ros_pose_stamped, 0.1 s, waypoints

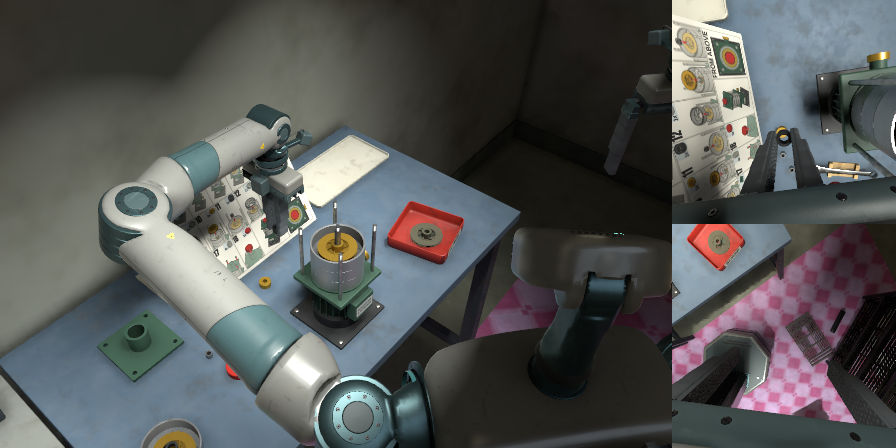R 455 -345 419, 1 0 -100, 0 -100 0, 128. L 649 308 167, 1 0 -100, -76 -66 -1, 20. Base. Camera -313 318 1088, 71 -10 -69, -14 -99 0
right_pose: {position: {x: 0.4549, y: -0.3446, z: 0.4186}, orientation: {x: 1.000, y: 0.000, z: 0.003, w: 0.000}}
right_gripper: {position: 0.1280}
left_pose: {position: {x: 0.6492, y: 0.3084, z: 0.1668}, orientation: {x: -0.910, y: 0.415, z: -0.006, w: 0.001}}
left_gripper: {position: 0.0197}
base: {forward: 0.0000, left: 0.0000, turn_left: 0.000}

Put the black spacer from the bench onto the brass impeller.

right_pose: {position: {x: 0.4549, y: -0.3441, z: 0.4187}, orientation: {x: 1.000, y: 0.000, z: 0.000, w: 0.000}}
left_pose: {position: {x: 0.6253, y: 0.3079, z: 0.2468}, orientation: {x: -0.909, y: 0.417, z: -0.002, w: -0.001}}
left_gripper: {position: 0.0002}
